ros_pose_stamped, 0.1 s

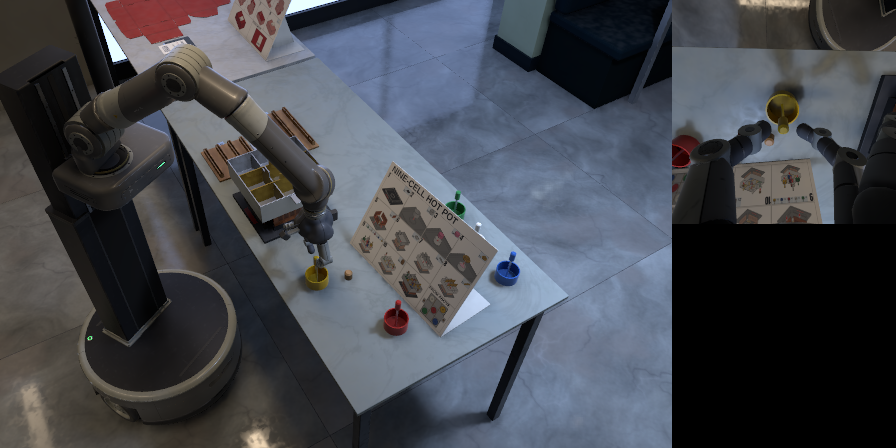R 647 138 925, -3 2 -100, -85 53 3, 34, tips 0 -29 175, 30 125 157, 0 27 178, -30 124 157. Base. Camera 1242 -776 2199, -34 60 -73, 87 50 0
pose: {position: {x: 0.6471, y: 0.1384, z: 0.9250}, orientation: {x: 0.486, y: -0.874, z: -0.015, w: 0.007}}
gripper: {position: 0.0335}
thumb: {thumb_x: 0.0000, thumb_y: -0.0294, thumb_z: 0.1755}
index: {index_x: 0.0303, index_y: 0.1246, index_z: 0.1572}
middle: {middle_x: 0.0000, middle_y: 0.0275, middle_z: 0.1778}
ring: {ring_x: -0.0303, ring_y: 0.1245, ring_z: 0.1569}
base: {forward: 0.0000, left: 0.0000, turn_left: 0.000}

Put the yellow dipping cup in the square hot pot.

pose: {position: {x: 0.6471, y: 0.1386, z: 0.9125}, orientation: {x: 0.485, y: -0.874, z: -0.015, w: 0.006}}
gripper: {position: 0.0337}
thumb: {thumb_x: 0.0000, thumb_y: -0.0295, thumb_z: 0.1754}
index: {index_x: 0.0303, index_y: 0.1245, index_z: 0.1572}
middle: {middle_x: 0.0000, middle_y: 0.0277, middle_z: 0.1777}
ring: {ring_x: -0.0303, ring_y: 0.1245, ring_z: 0.1568}
